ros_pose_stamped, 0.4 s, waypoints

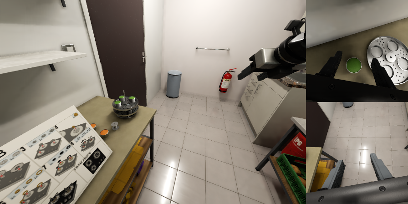R 469 -416 406, 69 -18 -70, -26 -97 0, 57. L 449 691 112, 64 30 -71, 42 -91 0, 64. Base. Camera 129 -12 542, 84 -12 -53, -14 -99 0
right_pose: {position: {x: 0.4686, y: -0.4158, z: 0.4056}, orientation: {x: 0.916, y: -0.120, z: 0.381, w: 0.049}}
right_gripper: {position: 0.0571}
left_pose: {position: {x: 0.4486, y: 0.6911, z: 0.1120}, orientation: {x: -0.902, y: -0.199, z: -0.373, w: 0.084}}
left_gripper: {position: 0.0642}
base: {forward: 0.0000, left: 0.0000, turn_left: 0.000}

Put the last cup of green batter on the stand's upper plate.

right_pose: {position: {x: 0.4687, y: -0.4159, z: 0.4056}, orientation: {x: 0.916, y: -0.120, z: 0.381, w: 0.049}}
left_pose: {position: {x: 0.4535, y: 0.6910, z: 0.0696}, orientation: {x: -0.911, y: -0.156, z: -0.376, w: 0.066}}
